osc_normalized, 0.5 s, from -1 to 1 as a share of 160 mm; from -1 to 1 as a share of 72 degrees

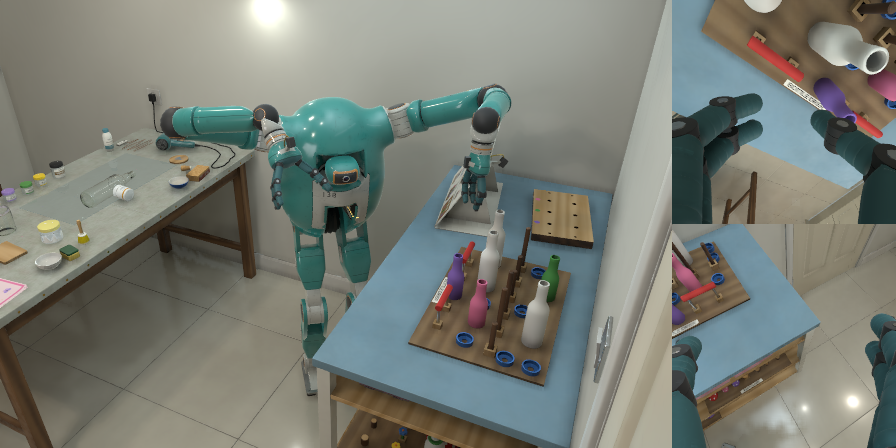R 532 -201 349, 72 27 -65, 35 -94 0, 126, tips 0 -75 146, 12 74 147, -12 74 147. L 514 290 249, 9 -9 -99, 99 -11 10, 37, tips 0 30 145, 12 -24 146, -12 -24 146. Base. Camera 1815 -419 1037, -83 20 -51, 24 97 -1

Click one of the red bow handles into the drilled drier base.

[0.001, 0.000, -0.003, 0.000, 0.000, 0.000, -1.00, 0.000, 0.000, 0.000, 0.000, 0.000, 0.000, 0.000, 0.000, 0.000, 0.016, 0.026, -0.123, -0.083, 0.015, 0.495, 0.39, 0.000, -0.011, -0.002, 0.000, 0.000, 0.000, 0.000, 0.000, 0.000, 0.000, 0.000, 0.000]
